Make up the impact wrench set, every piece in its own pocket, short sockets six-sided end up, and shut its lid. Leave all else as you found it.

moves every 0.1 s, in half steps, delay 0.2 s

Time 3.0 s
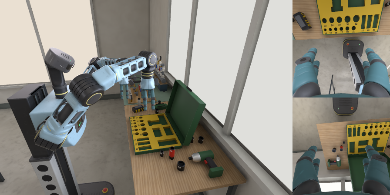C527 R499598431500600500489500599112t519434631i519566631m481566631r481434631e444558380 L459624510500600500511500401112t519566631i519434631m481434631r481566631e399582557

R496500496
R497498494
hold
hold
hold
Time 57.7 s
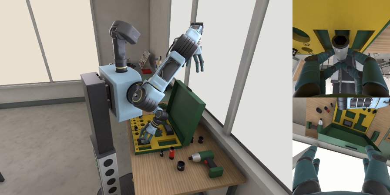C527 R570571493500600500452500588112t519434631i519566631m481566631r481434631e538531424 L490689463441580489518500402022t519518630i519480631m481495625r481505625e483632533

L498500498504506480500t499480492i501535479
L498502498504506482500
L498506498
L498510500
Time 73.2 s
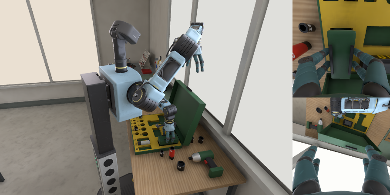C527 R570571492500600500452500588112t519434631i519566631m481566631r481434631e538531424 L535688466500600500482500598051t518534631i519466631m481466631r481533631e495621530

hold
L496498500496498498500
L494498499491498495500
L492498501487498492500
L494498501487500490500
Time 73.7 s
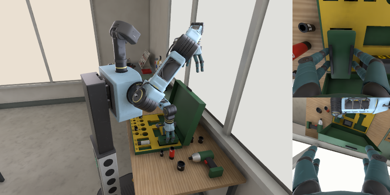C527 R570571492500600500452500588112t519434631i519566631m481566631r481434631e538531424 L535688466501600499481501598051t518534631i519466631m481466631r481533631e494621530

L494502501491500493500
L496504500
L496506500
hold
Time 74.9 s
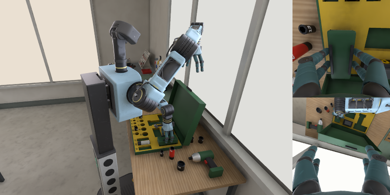C527 R570571493500600500452500588112t519434631i519566631m481566631r481434631e538531424 L533690466503600495481506598051t518534631i519466631m481466631r481533631e492622533

L500510496
L500510498
L500510498
L500512500
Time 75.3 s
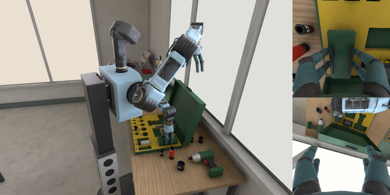C527 R570571492500600500452500588112t519434631i519566631m481566631r481434631e538531424 L534692466500600500481500598051t518534631i519466631m481466631r481533631e494622529

L498512500500500500500
L498512500
hold
hold
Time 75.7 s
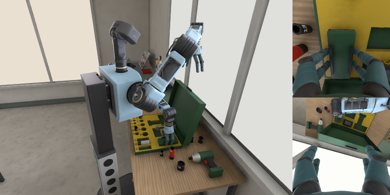C527 R570571493500600500452500588112t519434631i519566631m481566631r481434631e538531424 L534694466499600500481500598051t518534631i519466631m481466631r481533631e493623528

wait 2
L498500500t500481496i500530491m500531490r500470491
Lt500494499i500511498m500511498r500489498
Lt500501500i500499500m500499500r500501500
Lt500503500i500497500m500497500r500503500
Lt500504500i500496500m500496500r500504500
hold
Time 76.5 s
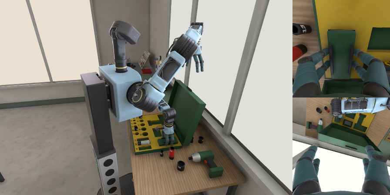C527 R570571493500600500452500588112t519434631i519566631m481566631r481434631e538531424 L534695466500600500481500598057t518536631i519463631m481463631r481536631e493623528

hold
hold
Lr500501500
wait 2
R500482500t500512500i500488500m500488500r500512500 L498476500
R502468496 L498452502
R501472490500498500500t500511500i500489500m500489500r500511500 L498428504
R497490475498496498500t500508499i500491499m500491499r500509499 L493418511500504500500
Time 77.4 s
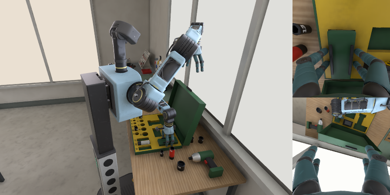C527 R570570492500600500452500588103t519441632i519560632m481560632r481440632e537531425 L534693466500600500481500598061t518539631i519461631m481461631r481539631e494622529

R491528453494490495500t500506500i500491501m500491501r500509501 L480418536500514500500
R488562426491486495500t500503500i500497500m500497500r500503500e517494417 L464426568502524500500e487462581
R483590405489480495500t500507500i500490500m500490500r500510500e526504396 L448434601502536500500
R480608395487478494500t500516500i500478499m500478499r500522499e537520385 L438444624502542500500
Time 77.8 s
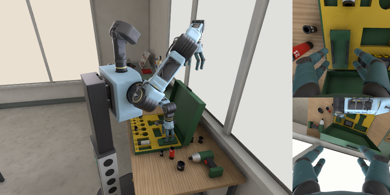C527 R570570488501600499450502587081t519451631i519549632m481549632r481451632e538530419 L533682468500600499485501599061t518539631i519461631m481461631r481539631e494618536

R476620393489474495500t500504500i500496500m500496500r500505500e541534386 L430450637502548502500
R474626394488472497500t500494499i500507499m500507499r500493499e546550393 L425454644502550502500
R471632400492468499500t500490499e546564401 L423458646502550502500
R470636408494464503500t500494500 L423458646502550502500
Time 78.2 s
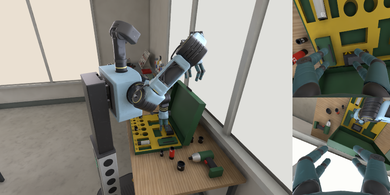C527 R568586473505600493441509580061t519460631i519537632m481537632r481463632e543533401 L524673486501600500506500600061t518539631i519461631m481461631r481539631e484611555

R467642420499460508500 L425460646502550502500
R464648429503454512500i500502500m500502500r500498500e537588424 L425458646502552502500
R463652439508448517500e536598430 L425458646502552502500
R460654447512444519500e534614429 L423458646502552502500
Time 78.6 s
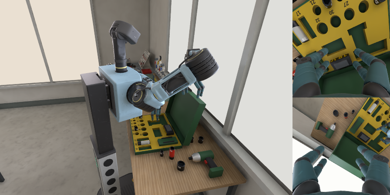C527 R564607459505600492426509567079t519452631i519547631m481547631r481453631e549544387 L513667508501600500532500595061t518539631i519461631m481461631r481539631e465602572

R460654445512442517500e524618430 L423458644502550502500
R459652439513442514500e510624427 L425458644502550502500
R460648429511442509500e493620419 L425458644502550502500
R461642421510444503500e476618415 L425458646502552502500
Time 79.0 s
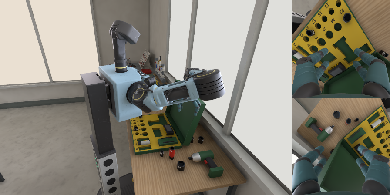C527 R558631451497600497410499543080t519452631i519548631m481548631r481452631e554562376 L502660531501600500556500583061t518539631i519461631m481461631r481539631e440593579

R464638411506444499500e460608413 L423460646502552502500
R465634403503446494500e447592417 L423460646502552500500
R467632400501448492500e436576424 L423458646502550500500
R467628400499450492500e433560434 L425458644502550500500
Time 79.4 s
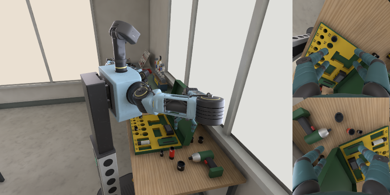C527 R553653439495600501401495514080t519452631i519548631m481548631r481452631e549579363 L491654553500600500576500565061t518539631i519461631m481461631r481539631e417585576

R472618414499458494500 L428460637500548500500
R478606431499466494500 L435464625502544500500
R487592456 L449474595502532500500
R493580477e507518509 L466484565502522500500
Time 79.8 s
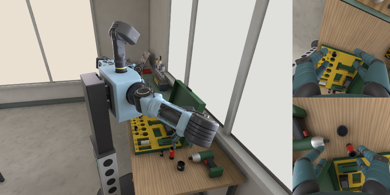C527 R548673425498600501401498488080t519452631i519548631m481548631r481452631e540587355 L480648574501600500590500543061t518539631i519461631m481461631r481539631e403582569

R495554489e513514514 L480492534
R496530496e505512507 L490496515
R498512498
hold
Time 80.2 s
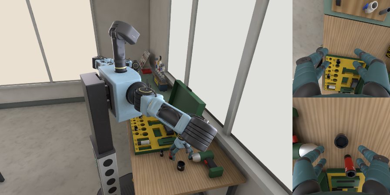C527 R547685421499600500402500482080t519452631i519548631m481548631r481452631e542589356 L475646585501600500595499532061t518539631i519461631m481461631r481539631e401581567

hold
hold
hold
hold
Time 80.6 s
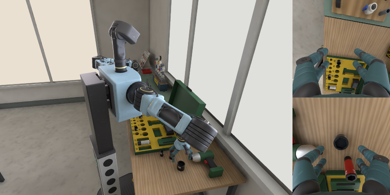C527 R547685421500600500402500482080t519452631i519548631m481548631r481452631e541590356 L475645585500600500595500532061t518539631i519461631m481461631r481539631e401581567

R500500500
R500500502
hold
L500500498
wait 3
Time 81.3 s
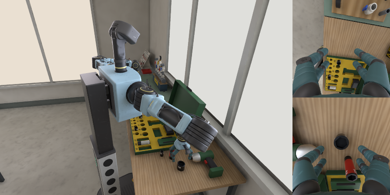C527 R548686421500600500402500482080t519452631i519548631m481548631r481452631e542590356 L475645585500600500595500532061t518539631i519461631m481461631r481539631e401581567

R497512492t500506500i500494500m500494500r500506500 L498498498
R495526487t500512500i500488500m500488500r500512500
R494542483t500512500i500488500m500488500r500512500
R496550485t500512500i500488500m500488500r500512500
